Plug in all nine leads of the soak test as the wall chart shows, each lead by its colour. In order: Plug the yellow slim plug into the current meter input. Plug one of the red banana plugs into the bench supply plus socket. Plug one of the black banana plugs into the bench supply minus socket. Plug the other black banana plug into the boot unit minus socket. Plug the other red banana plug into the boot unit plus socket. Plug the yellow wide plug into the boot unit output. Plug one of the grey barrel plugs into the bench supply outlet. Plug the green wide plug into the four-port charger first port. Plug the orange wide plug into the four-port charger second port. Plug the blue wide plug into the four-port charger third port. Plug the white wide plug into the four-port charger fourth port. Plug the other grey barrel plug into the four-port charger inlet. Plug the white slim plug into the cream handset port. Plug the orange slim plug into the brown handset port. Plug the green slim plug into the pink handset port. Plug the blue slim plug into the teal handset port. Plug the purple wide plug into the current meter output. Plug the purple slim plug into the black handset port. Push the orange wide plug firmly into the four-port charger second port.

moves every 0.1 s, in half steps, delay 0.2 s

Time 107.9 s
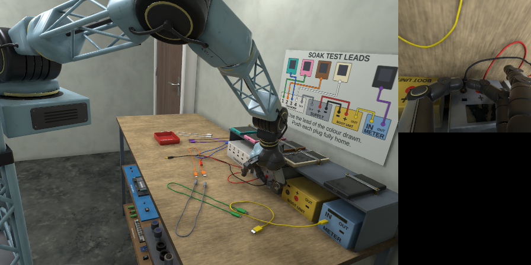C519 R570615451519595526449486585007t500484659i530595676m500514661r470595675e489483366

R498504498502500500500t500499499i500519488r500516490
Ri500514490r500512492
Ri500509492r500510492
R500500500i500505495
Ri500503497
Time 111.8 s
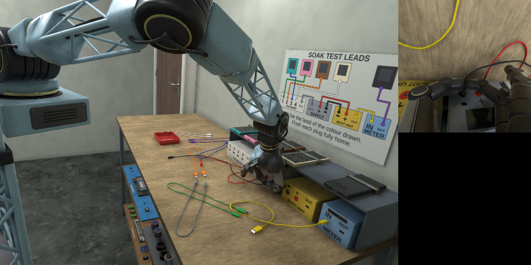C519 R571617453517595528449484585000t500487656i530596676m500510659r470596676e490487367

R504500500t500491502i500521486m500510501r500525483
R500500500t500491502i500515489m500509501
R494496500t500495501i500509492m500508501r500510492
R488482499t500498500m500503500
R476468500m500500499
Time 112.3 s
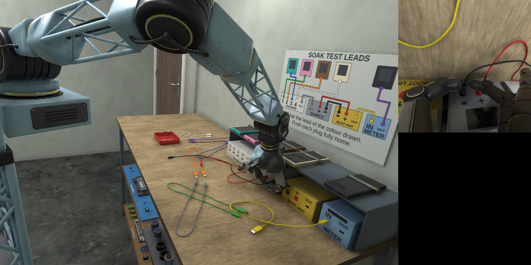C519 R571617453517595528449484585018t500478658i530622660m500520660r470622659e490487367

R451460506i500503497m500498500
R426462518i500503497e476442494
R413472529i500503497
R411482537500500502500
R429490536500508502500i500506495
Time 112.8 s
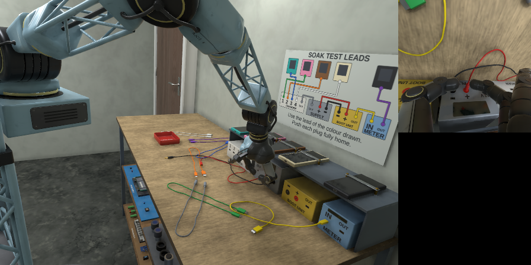C519 R557608456517595528449485585019t500477658i530619662m500520660r470624657e485473366

R449494530500518502500
R462496527500524500500i500505496
R466498525498528500500i500503497e503432587
R468498525498528500500e503436591
R470498526500528500500i500501499
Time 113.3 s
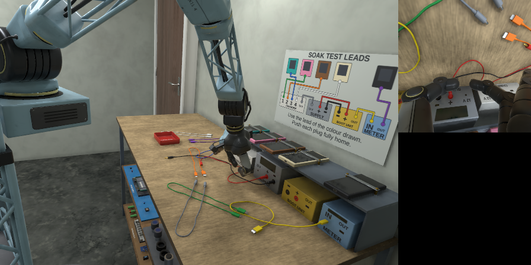C519 R544607463521595525461485591019t500477658i530624658m500520660r470624657e485459377

R474498522500530500500e500458574
R476498522498530500500e501472562
R476498524498530500500e505488541
R472500524498534500500e508502523
R472500526498542500500e512510519
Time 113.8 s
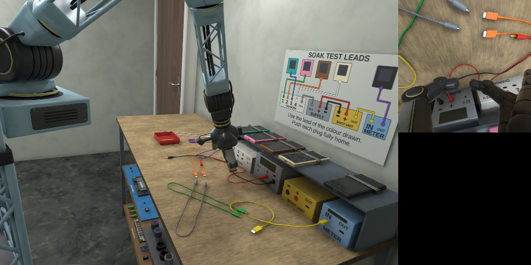C519 R536606470527595517489485598019t500477658i530625657m500520660r470624657e485446399

R469502532498548500500
R467500533498552500500
R465500533498554500500
R467500531496556500500
R467500533496558500500e520516554
